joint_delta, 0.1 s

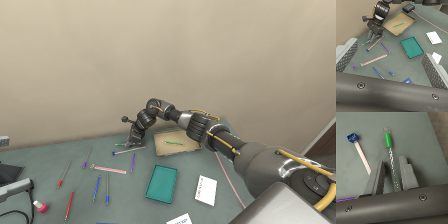R joints 61 18 -56 52 -63 -11 -139, 692 -121 16, 26 51 -82, 89 -45 1, 26. L joints 138 60 -121 144 -21 0 -77, 412 133 399, 36 -80 -48, -93 -30 -20, 110. Torso joints 754. Camera 125 -44 643, 68 -40 -62, -51 -86 0

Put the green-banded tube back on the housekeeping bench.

R507511514529476489522500 L500500500501500499500500
